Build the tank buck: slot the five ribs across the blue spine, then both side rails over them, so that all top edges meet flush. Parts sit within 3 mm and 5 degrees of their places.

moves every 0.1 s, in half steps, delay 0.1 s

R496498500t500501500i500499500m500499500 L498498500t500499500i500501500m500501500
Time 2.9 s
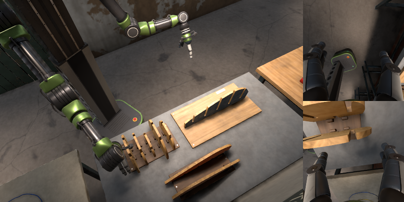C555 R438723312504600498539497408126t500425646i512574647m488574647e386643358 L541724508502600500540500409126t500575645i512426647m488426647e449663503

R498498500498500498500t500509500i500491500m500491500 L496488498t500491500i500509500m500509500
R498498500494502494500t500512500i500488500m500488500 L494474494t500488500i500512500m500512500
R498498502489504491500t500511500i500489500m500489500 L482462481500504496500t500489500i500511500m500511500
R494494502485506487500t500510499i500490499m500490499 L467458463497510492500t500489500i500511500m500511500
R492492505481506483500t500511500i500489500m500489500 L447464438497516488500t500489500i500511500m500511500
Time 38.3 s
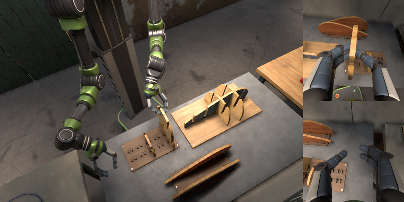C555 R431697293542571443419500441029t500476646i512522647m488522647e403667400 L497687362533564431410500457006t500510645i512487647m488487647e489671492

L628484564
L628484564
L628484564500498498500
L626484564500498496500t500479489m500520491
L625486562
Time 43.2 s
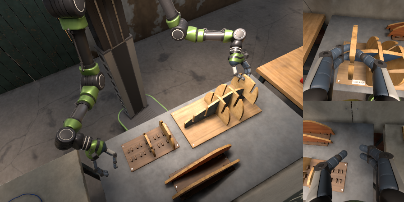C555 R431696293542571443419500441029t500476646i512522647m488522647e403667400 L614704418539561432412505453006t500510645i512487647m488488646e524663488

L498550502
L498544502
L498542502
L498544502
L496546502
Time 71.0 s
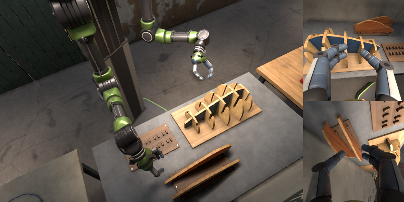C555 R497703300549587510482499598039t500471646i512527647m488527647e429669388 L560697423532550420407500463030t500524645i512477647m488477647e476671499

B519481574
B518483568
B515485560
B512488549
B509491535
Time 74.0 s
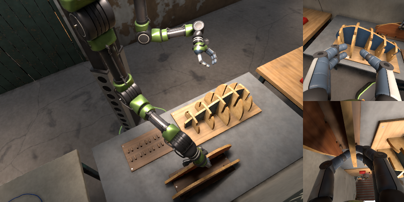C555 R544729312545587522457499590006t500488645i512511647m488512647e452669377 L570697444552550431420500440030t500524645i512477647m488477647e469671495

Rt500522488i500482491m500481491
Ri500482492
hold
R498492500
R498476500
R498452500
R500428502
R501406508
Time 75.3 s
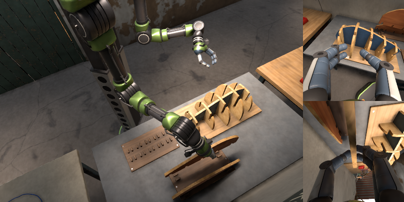C555 R547699318545587522457500590006t500489645i512512647m488511647e452669379 L570697444552550431420500440030t500524645i512477647m488477647e469671495

R534406596
R539424609502498502500
R542442619
R544458625
R544470629
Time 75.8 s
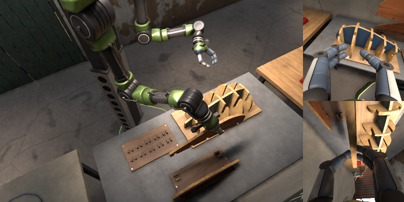C555 R555684341544587522457499590006t500489645i512512647m488511647e454669383 L570697444552550431420500440030t500524645i512477647m488477647e469671495

R546476629502498500500t500521490i500481491
R547480631
R546482629502498502500
R547482631
R547484631502498502500
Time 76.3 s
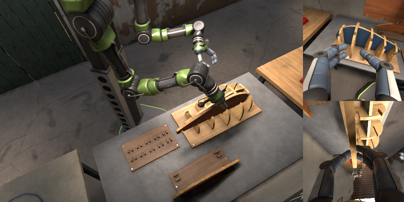C555 R566680368543587523456498590006t500488645i512512647m488511647e458669387 L570697444552550431420500440030t500524645i512477647m488477647e469671495

R545482631
R544482629
R544484627502498502500
R542484621
R536498603
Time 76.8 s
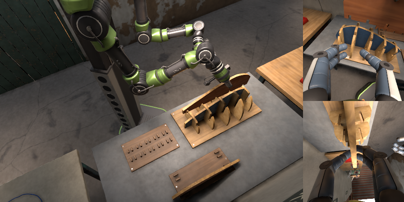C555 R576677395542588524455497589006t500488645i512512647m488511647e467667392 L570697444552550431420500440030t500524645i512477647m488477647e468671495

R527518580
R516534551
R506538526
R499530508
hold
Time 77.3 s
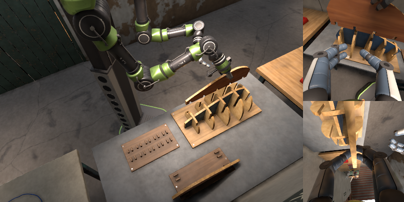C555 R580683407541588525455496589006t500488645i512512647m488511647e470666395 L570697444552550431420500440030t500524645i512477647m488477647e468671495

R496506498
hold
hold
hold
R496500496502498502500
R494506494504496504500
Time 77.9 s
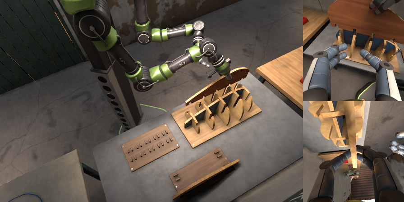C555 R580684407541588525455496589006t500488645i512512647m488511647e469666395 L570697444552550431420500440030t500524645i512477647m488477647e468671495

R494522494
R496536496
R496538498
R496530500
R496514500498500498500
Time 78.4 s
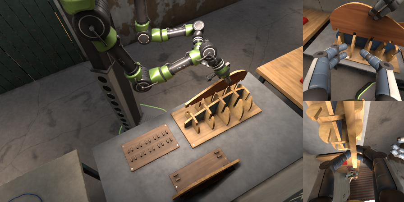C555 R579690406539588527453494588006t500488645i512512647m488511647e468666395 L570697444552550431420500440030t500524645i512477647m488477647e469671495

R496504500496502498500
R496498500494504496500
R496498500492506497500
R496502500494504496500t500520490i500480490
R498510500
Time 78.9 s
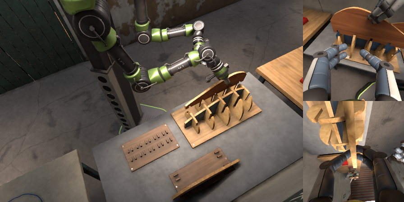C555 R579692406541588524455497589006t500488645i512512647m488511647e466667395 L570697444552550431420500440030t500524645i512477647m488477647e468671495

R498520498502498500500
R498530498504498502500
R498540496504498502500
R496548498
R496556498
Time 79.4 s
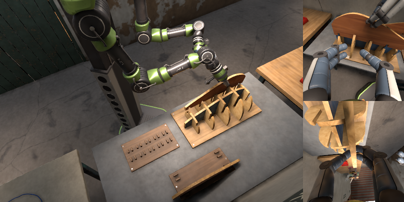C555 R579697406541588524455497589006t500488645i512511647m488511647e465667395 L570697444552550431420500440030t500524645i512477647m488477647e469671495

R496560500
R498556500
R498548498
R498536498
R496528498
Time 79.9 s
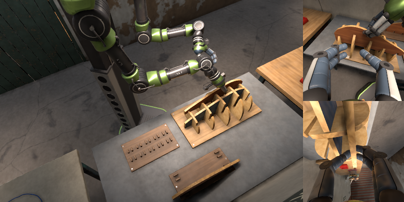C555 R579710406541588525454496589006t500488645i512511647m488511646e463668394 L570697444552550431420500440030t500524645i512477647m488477647e469671495

R496524498
R498522498
R498520498
R498518498
R498516498
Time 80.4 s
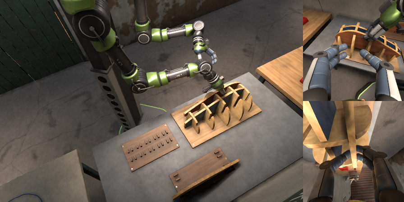C555 R579715406541588525454496589006t500488645i512511647m488511646e463668394 L570697444552550431420500440030t500524645i512477647m488477647e469671495

R498512498
R498506498
R498504498
hold
hold
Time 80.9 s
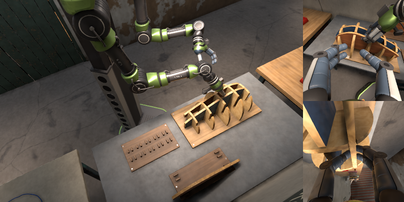C555 R579718406541588525454496589006t500488645i512511647m488511646e463668394 L570697444552550431420500440030t500524645i512477647m488477647e469671495

R498504498t500515493i500485493m500485493
R498502498t500505498i500495498m500495498
R498488498t500499500i500501500m500501500
R498468498t500498500i500502500m500502500
R498440496t500497500i500503500m500503500
R495422490498500502500t500496500i500503500m500503500
R483432459495500510500t500490500i500510499m500509499
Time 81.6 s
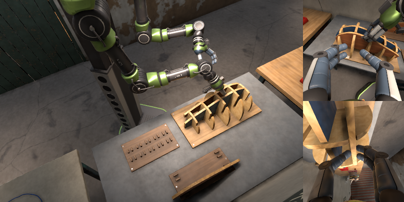C555 R580714406541588525455496589011t500486645i512515647m488514647e463668394 L570697444552550431420500440030t500524645i512477647m488477647e469671495

R474450426491498517500i500508500m500508500
R465474394488498523500
R462492379486500527500i500502500
R460502373484500529500
R460504371484500529500
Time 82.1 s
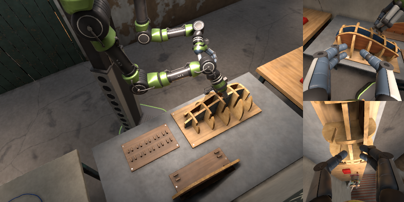C555 R574705388528594518455497589029t500476645i512523647m488522647e465667391 L570697444552550431420500440030t500524645i512477647m488477647e469671495

R460504373484500529500
R458504373484500529500
R458506373484500529500
R458506373484500529500
R460506371484500529500
